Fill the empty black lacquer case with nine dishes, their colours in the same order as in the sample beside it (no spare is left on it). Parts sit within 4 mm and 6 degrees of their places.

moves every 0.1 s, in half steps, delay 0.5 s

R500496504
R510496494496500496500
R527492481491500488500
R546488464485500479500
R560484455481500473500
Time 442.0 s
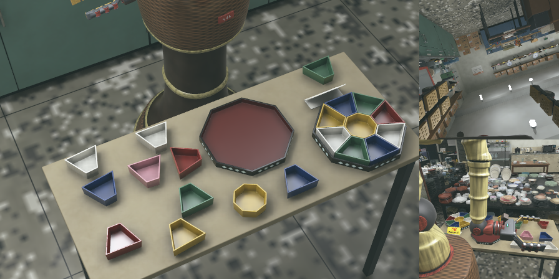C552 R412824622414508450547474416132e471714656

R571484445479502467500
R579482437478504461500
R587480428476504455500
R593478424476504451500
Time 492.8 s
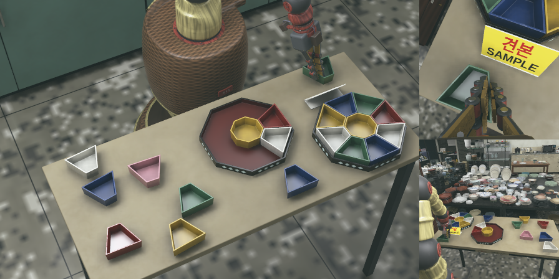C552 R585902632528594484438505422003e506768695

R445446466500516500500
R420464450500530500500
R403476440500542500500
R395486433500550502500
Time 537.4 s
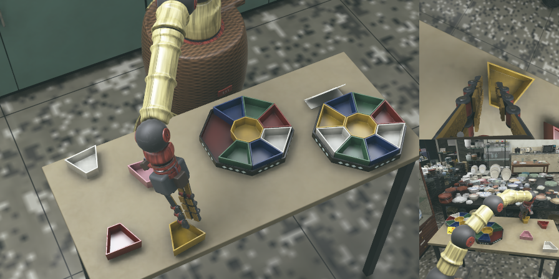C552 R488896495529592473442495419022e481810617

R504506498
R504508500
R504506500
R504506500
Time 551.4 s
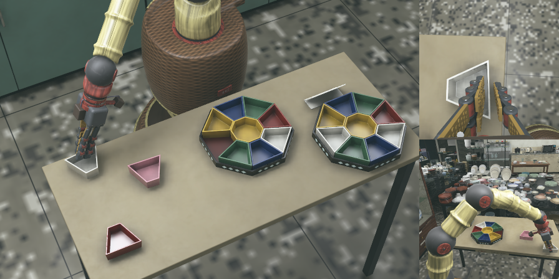C552 R410901555471592475446505584013e468782655

hold
hold
R502476502
R502454502
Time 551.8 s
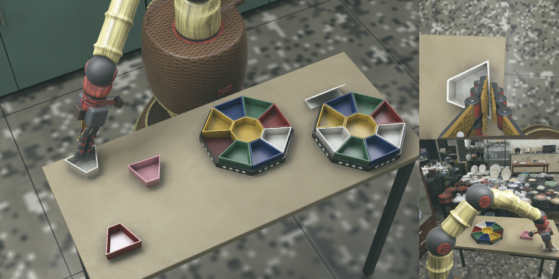C552 R410901555471592475446505584003e468782655

R506434502
R516434503500498500500
R546440504500488500500
R578454507500476500500
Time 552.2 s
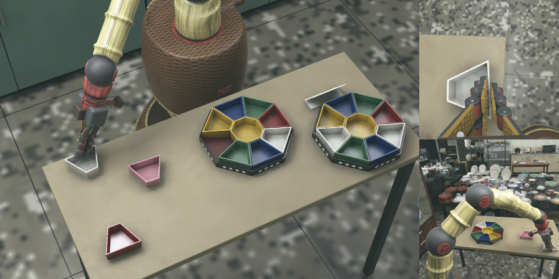C552 R410900556471592475446505584003e468782655

R600466508500460500500
R610478509500448498500
R612490509500440498500
R614496509500438498500
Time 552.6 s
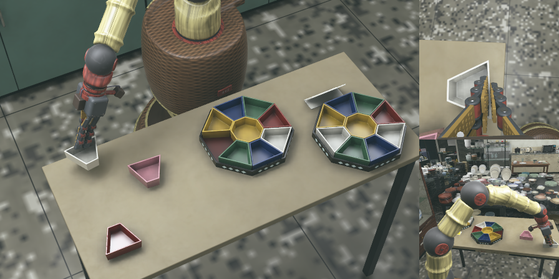C552 R414888556471592475443505582003e472778660

R614498509500438498500
R616496509500438498500
R616496509500436498500
R616498509500436500500
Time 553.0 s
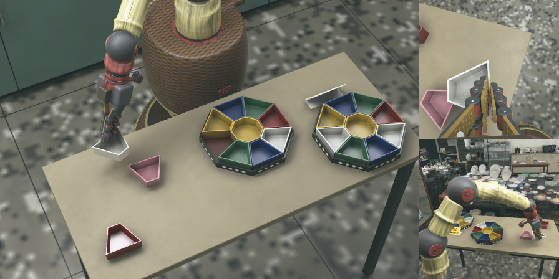C552 R436883557481592466419505559003e479773669

R614498509500438498500
R616498509500438498500
R616500511500440498500
R612504509500444498500
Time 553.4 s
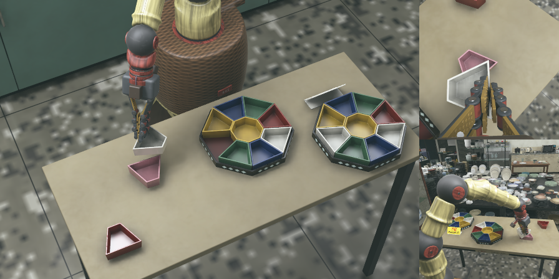C552 R456883558495592462403505525003e483771674

R598510508500458498500
R578514507500474498500
R548514506
R522510505
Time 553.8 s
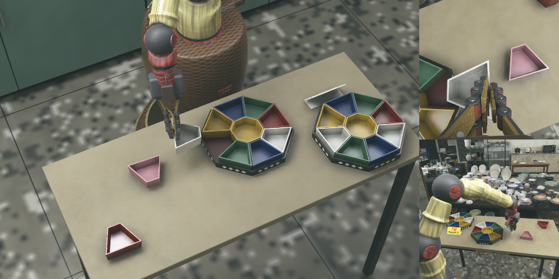C552 R483884559513593465403505476003e487770676

R506504502
hold
hold
hold
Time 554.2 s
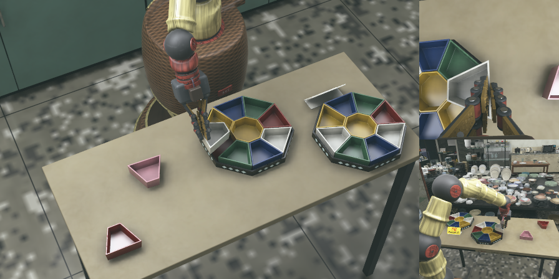C552 R499887560520593468410505457003e490771674

R500498504
R500502504500498498500
R500506504
R502508504500498498500
R502508506500498498500
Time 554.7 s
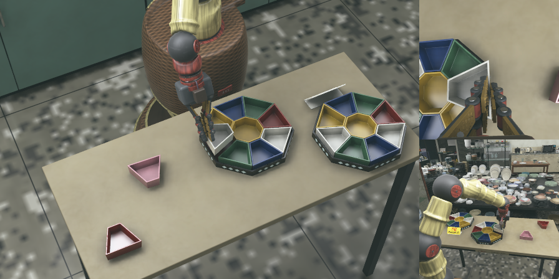C552 R500888560521593468410506457003e490772673

R504506506
R504506506
R506506504
R506506504
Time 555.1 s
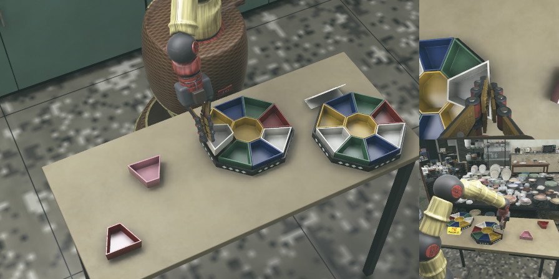C552 R500890560522592469411506456003e490772672

R506504504
R504506506
R504506506
R504506504
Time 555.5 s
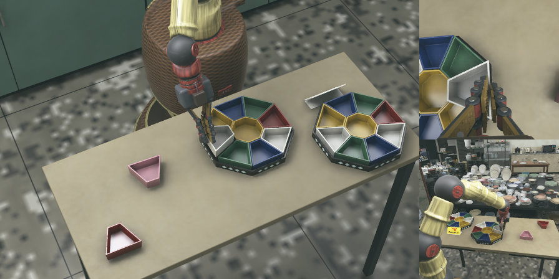C552 R500892561523592469411507455003e490772672

R502506504
R502508504
R500508504
R500506502
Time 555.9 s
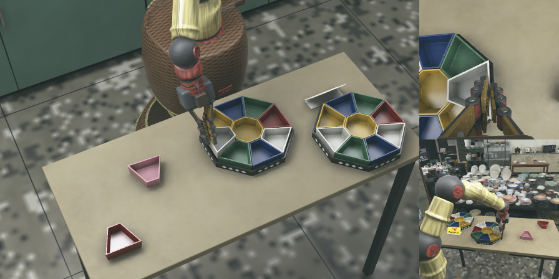C552 R502894561523592469411507455003e490773671

R500506502
R500506502
R500506502
R500504502500500500516
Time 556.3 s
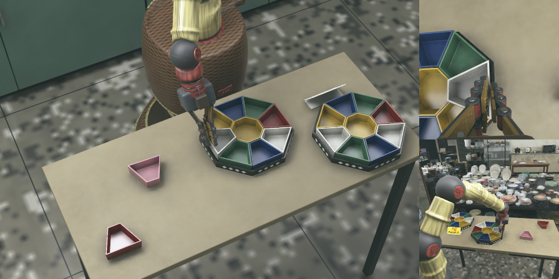C552 R502896562523592469411507455003e490774670

hold
hold
hold
hold
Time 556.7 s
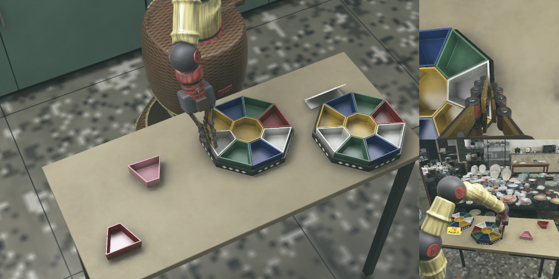C552 R502898561523592469411507455003e490774669

hold
hold
hold
hold
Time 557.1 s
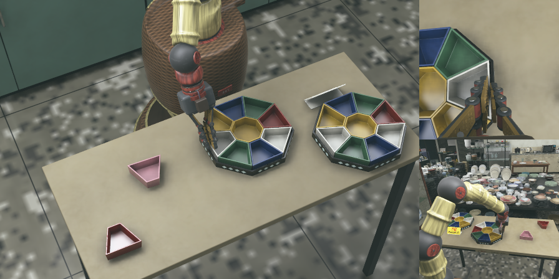C552 R502899561523592469411507455007e490774669

hold
R495472512
R489444522500500500538
R482418535498500504500
R482412551500500506500
R487416567499502512500
